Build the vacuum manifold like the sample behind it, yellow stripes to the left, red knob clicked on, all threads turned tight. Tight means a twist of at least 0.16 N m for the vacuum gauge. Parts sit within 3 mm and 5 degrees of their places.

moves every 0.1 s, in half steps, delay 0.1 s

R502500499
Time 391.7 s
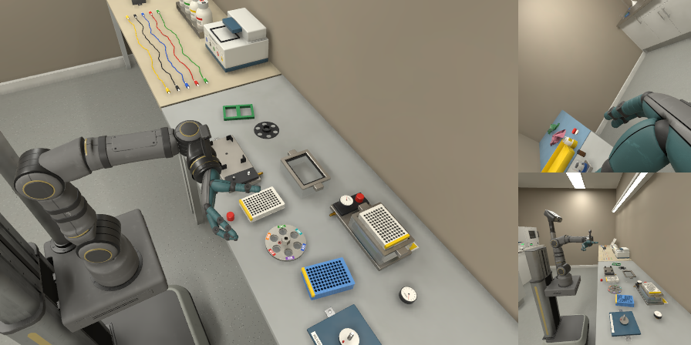C548 R498641349589500454456528414081t513490603i518589604m503590605e393643374

Rt500499500i500502500
Rt500493497i500508496m500505498
Rt498486492i500515491m500512493
Rt500483488i500519487m500516489
Rt498485489i500518487m500515489
Rt499491492m500511491
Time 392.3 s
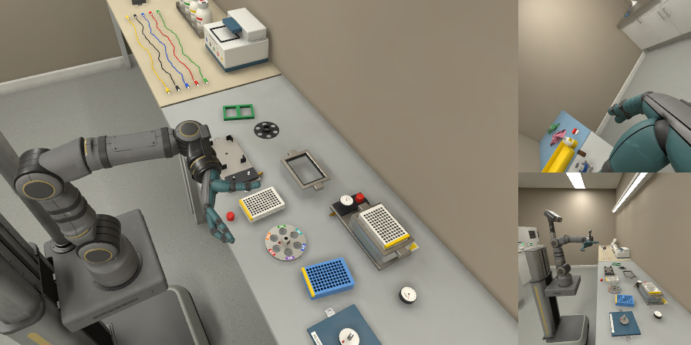C548 R498641349589500454456528414081t512475595i518604597m503602598e393643374

Rt500496496i500504495
hold
Rt502500499i500497501m500500501
R503504503501496502500t501505505i500492507m500494506
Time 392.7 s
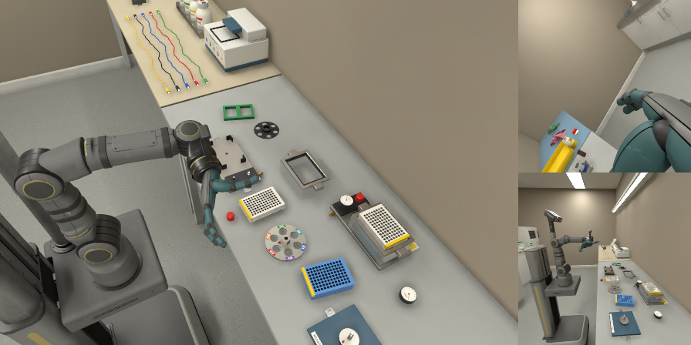C548 R498641349589500454456528414081t512469590i518610590m503610591e393643374

R505510507500492504500t501510508i500489509m500488509
R507526519500482511500t500511509i500489509m500487509
R511542528499470515500i500487508m500487508
R516560541499454524500t500505503i500486507m500488506
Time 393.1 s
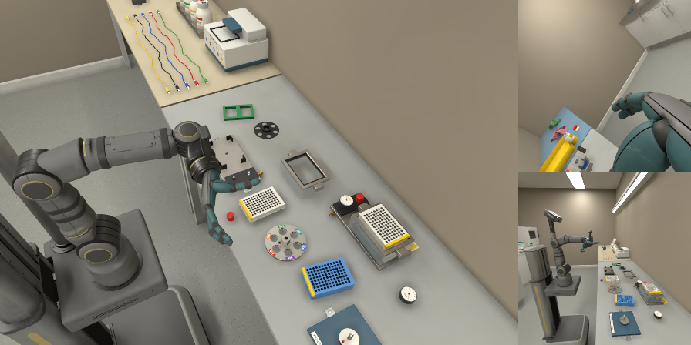C548 R498643351591503460460526412081t513478597i518599599m503599600e390644373

R520576552496442529500t500504502i500485505m500488504
R523588560493434533500t500505502i500488503m500488502
R525594565490430534500t500506504m500490501
R526596567485428534500t500508503i500494500m500494500
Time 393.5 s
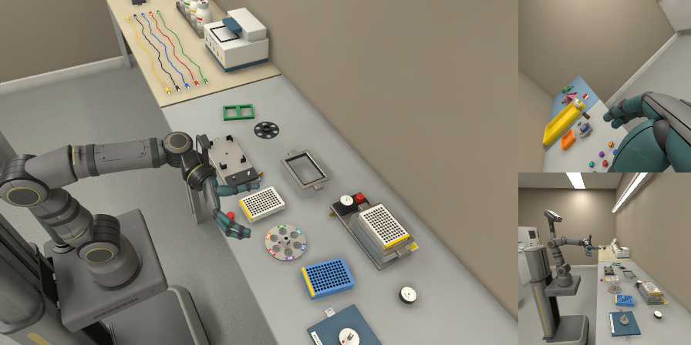C548 R502656360598517490487519403081t513485601i518583605m503584605e383646369

R528598568480426531500t500510503i500496500m500495500
R528596568476426526500t500511502
R530598568473428523500i500499500m500499500
R530596568471428520500t500514502i500493501m500497500
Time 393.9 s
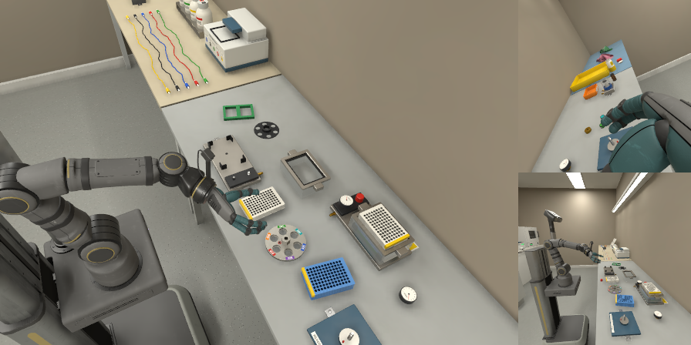C548 R506673373590535527526509404070t513496604i518578605m503579605e381647366

R533596569468428517500t500504500i500499500m500499500
R530594568468432512500t500502500i500501500e551488500
R528588562469436508500e564490477
R525586559470440505500
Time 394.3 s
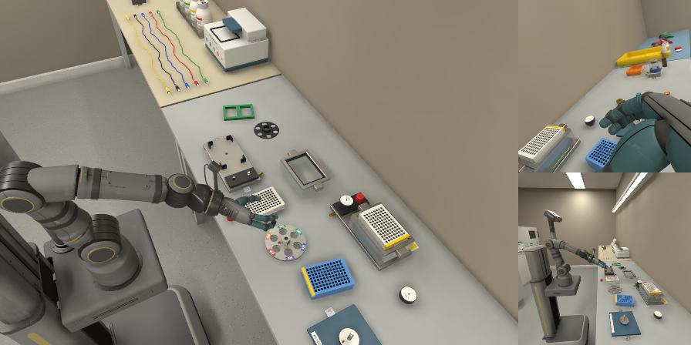C548 R510687383573548550558498418062t513502605i518576605m503577605e386645367

R526580556470442501500
R527578558471444496500e589508442
R526574556472446494500e592516443
R523572553476448492500e590524444
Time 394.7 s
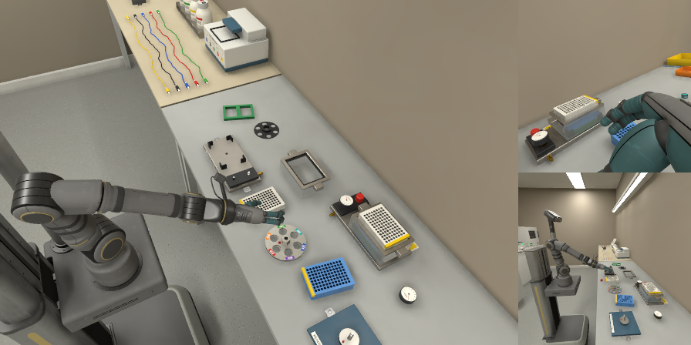C548 R514702395551559563583485447063t513501604i518578605m503577605e403646356

R517560545480456493500e578528446
R513548534485468495500e561526457
R508530521490482497500
hold
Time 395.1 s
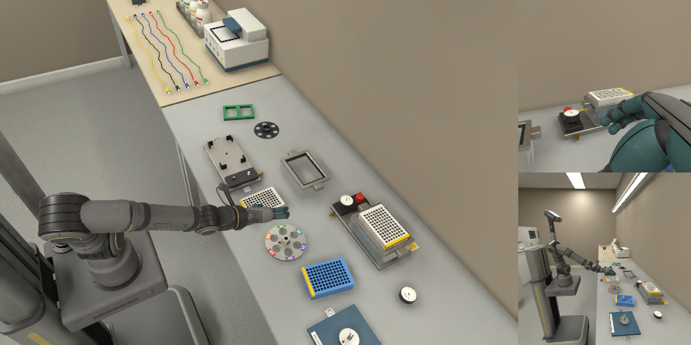C548 R516712402538564567593477470063t513501604i518578605m503577605e414650348

hold
hold
hold
B501497500
B502491500
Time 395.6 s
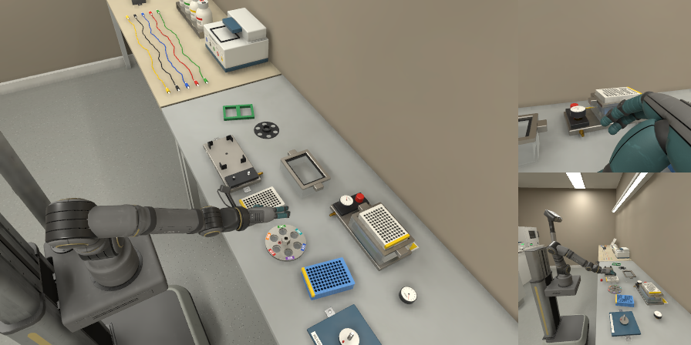C548 R516713403536565566593476472063t513501604i518578605m503577605e415650348

B505481500
B507470499
B510459499
B511451499
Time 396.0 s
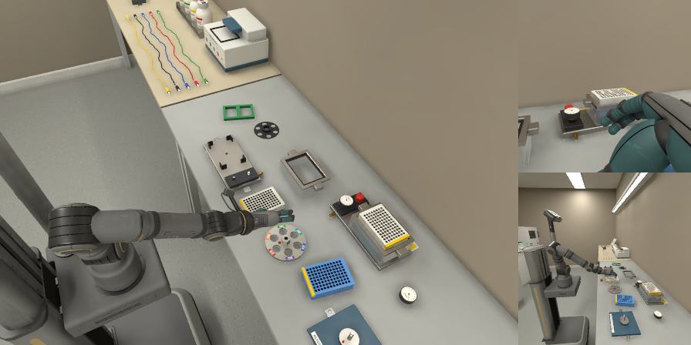C548 R522713396537565566593476472063t513501604i518578605m503577605e422650340

B513444499
B514438499
B516433499
B517429498
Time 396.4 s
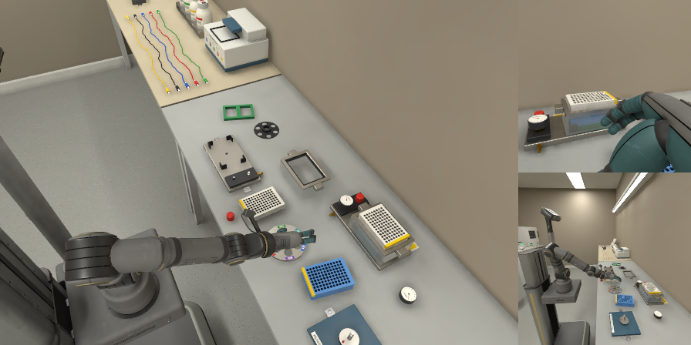C548 R534713381537565566593476472063t513501604i518578605m503577605e433650326

B517427498
B517426498
B517428499
B517431499
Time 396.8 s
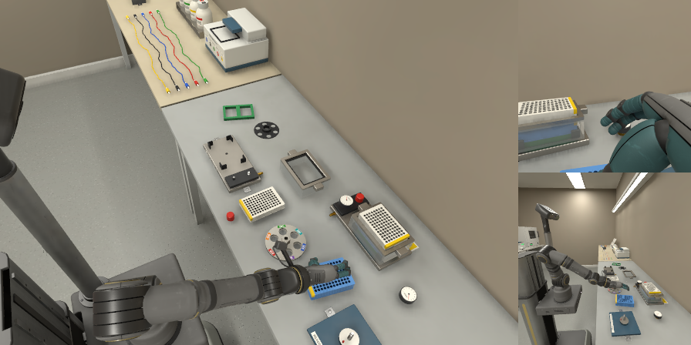C548 R556713354537565566593476471063t513501604i518578605m503577605e456650298

B516435499
R501500502 B514440499
B512447499
B510456499
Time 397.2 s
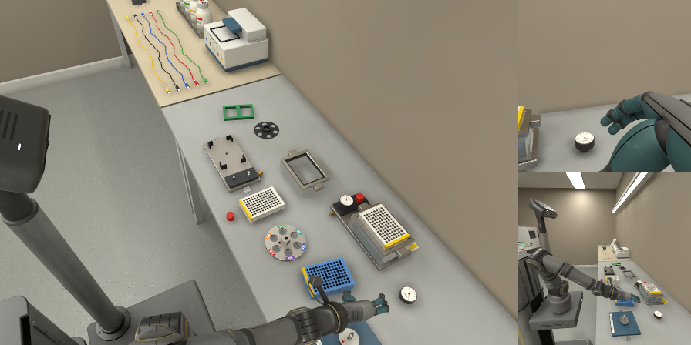C548 R571713336537565566593476471063t513501604i518578605m503577605e469650283

B508465499
B506474499
B504485500
hold
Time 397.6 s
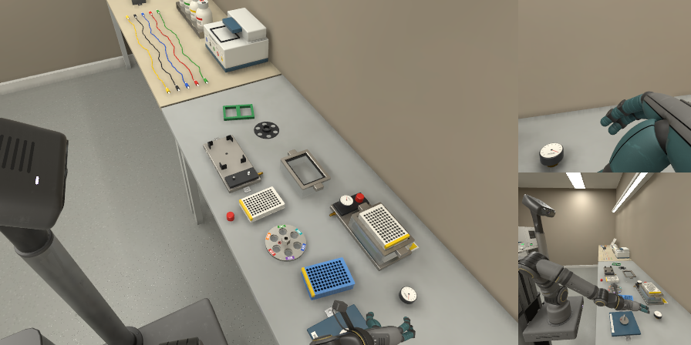C548 R581713323537565566593476471063t513501604i518578605m503577605e479650269

hold
hold
hold
hold
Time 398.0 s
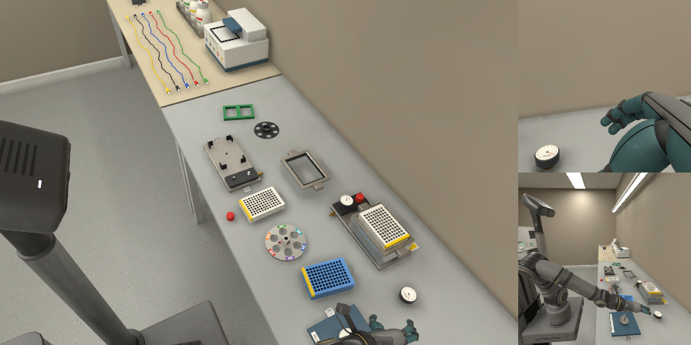C548 R582713323537565566593476471063t513501604i518578605m503577605e479650270

R507502506496496501500
R513506512490492506500
R529514525478482510500
R542522537467472515500
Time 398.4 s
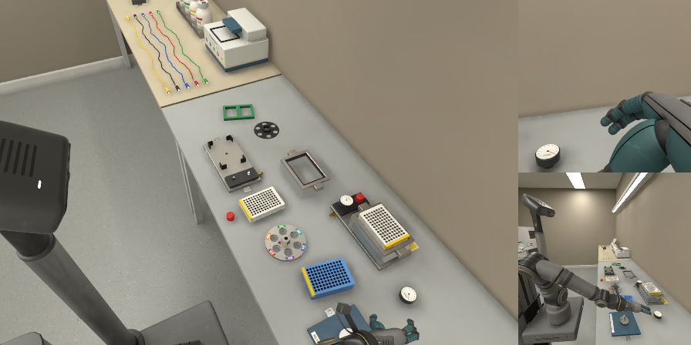C548 R583714324535568565594477474063t513501604i518578605m503577605e482650271

R557530553455462517500
R568538564445454519500
R576542574436448516500
R578544579432446513500
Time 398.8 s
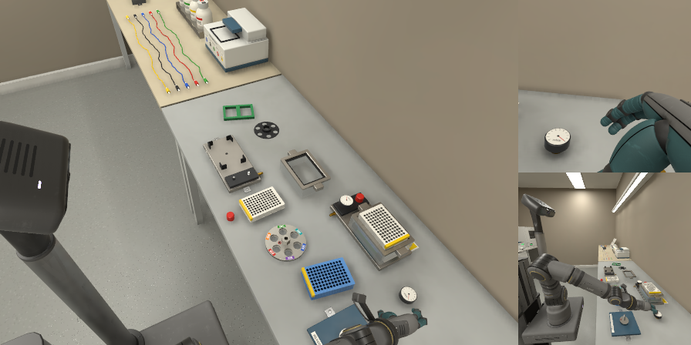C548 R590718331517583554598482496063t513501604i518578605m503577605e492652274

R573544579432448507500e616568567
R567544575436452501500e609582561
R556540562445460497500e590582551
R545534549458468497500e569572544
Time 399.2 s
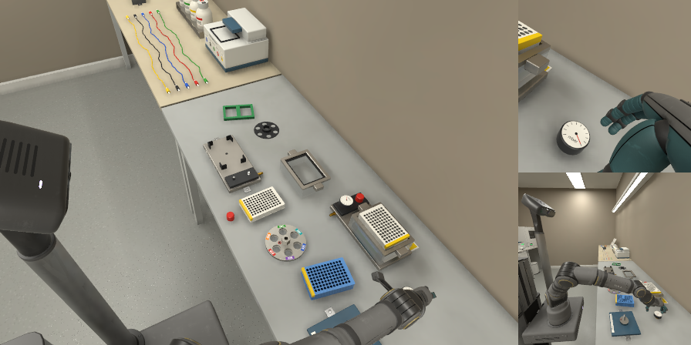C548 R603727344499599517594495534063t513501604i518578605m503577605e516666287

R529528532473480496500e545552532
R515526518484488498500e526534518
R507518506
hold
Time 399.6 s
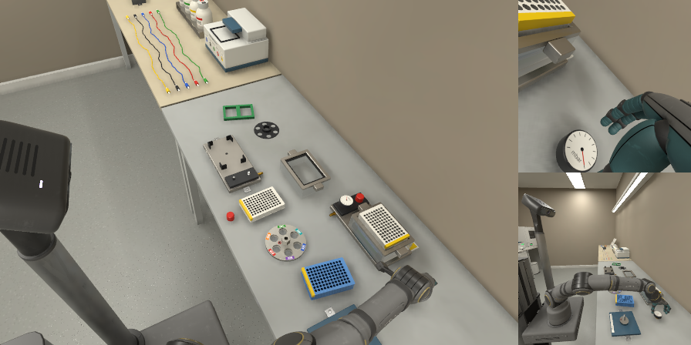C548 R608733348500600500589500546063t513501604i518578605m503577605e522674291

hold
hold
R499508503t500503500i500497500m500497500
R498516505t500505500i500495500m500495500
R497524508i500495500m500495500e507512497
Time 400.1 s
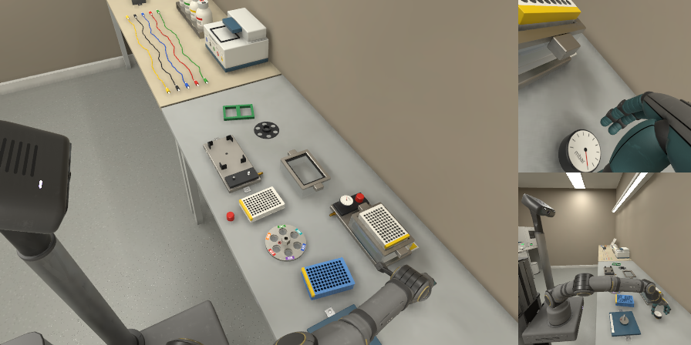C548 R608734349500600500589500546061t513502604i518576605m503576605e522674291

R496526506t500505500i500495500m500495500e508514493
R497522503t500505500i500495500m500495500e507514491
R500516500i500495500m500495500e506512493
R500508500t500504500i500495500m500495500e502508495
